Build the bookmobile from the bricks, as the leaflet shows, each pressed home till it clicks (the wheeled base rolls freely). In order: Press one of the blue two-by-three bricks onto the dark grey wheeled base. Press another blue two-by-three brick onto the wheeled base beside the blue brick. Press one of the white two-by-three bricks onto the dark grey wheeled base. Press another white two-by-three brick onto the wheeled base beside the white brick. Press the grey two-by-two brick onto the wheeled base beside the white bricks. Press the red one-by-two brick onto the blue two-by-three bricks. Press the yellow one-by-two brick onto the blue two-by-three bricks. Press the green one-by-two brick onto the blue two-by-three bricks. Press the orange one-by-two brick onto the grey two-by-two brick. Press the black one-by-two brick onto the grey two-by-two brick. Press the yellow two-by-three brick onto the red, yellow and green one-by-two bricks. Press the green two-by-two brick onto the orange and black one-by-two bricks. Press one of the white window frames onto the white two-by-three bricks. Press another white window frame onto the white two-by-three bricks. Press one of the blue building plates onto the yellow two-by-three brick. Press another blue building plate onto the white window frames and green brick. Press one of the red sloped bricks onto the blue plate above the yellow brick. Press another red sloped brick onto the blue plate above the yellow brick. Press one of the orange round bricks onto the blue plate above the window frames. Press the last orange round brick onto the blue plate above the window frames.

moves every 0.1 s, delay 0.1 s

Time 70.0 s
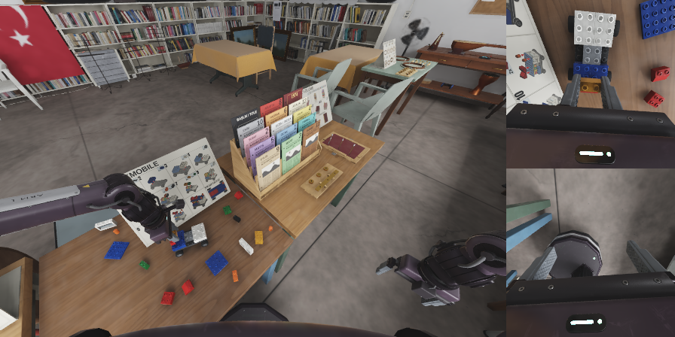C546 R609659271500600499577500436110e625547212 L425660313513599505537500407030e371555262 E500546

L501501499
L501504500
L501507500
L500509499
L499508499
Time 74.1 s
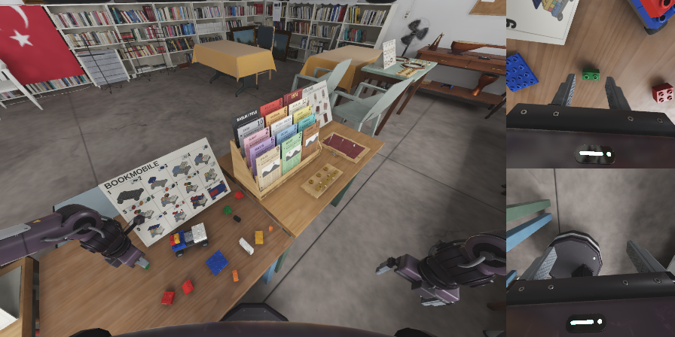C546 R609659271500600499577500436110e625547213 L395670294501600501588500453046e365559240 E500546

hold
hold
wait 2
L501500500
hold
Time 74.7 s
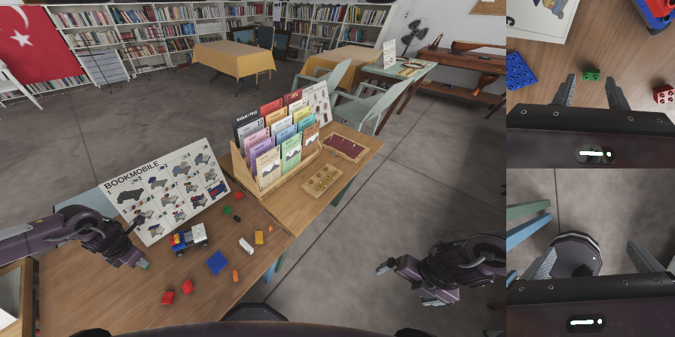C546 R609659271500600499577500436110e625547213 L395671294500600500588500453046e365559241 E500546

L501500499
hold
L500499499
hold
L500503499
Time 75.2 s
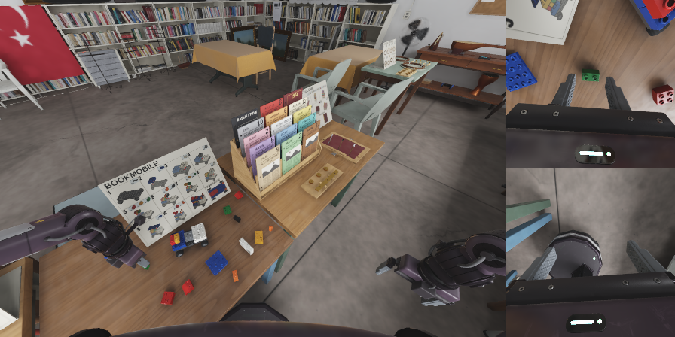C546 R609659271500600499577500436110e625547213 L396671294500600500588500453046e365559241 E500546

L500511498500499500500
L500516498
L500518499
L500515499
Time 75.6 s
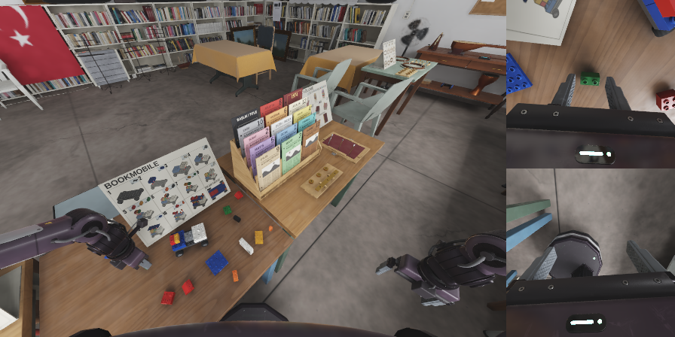C546 R609659271500600499577500436110e625547213 L396676294500600500589500454046e366560244 E500546

L499510499
L500505499500500500460
L500501499500500500460
L500500499500500500460
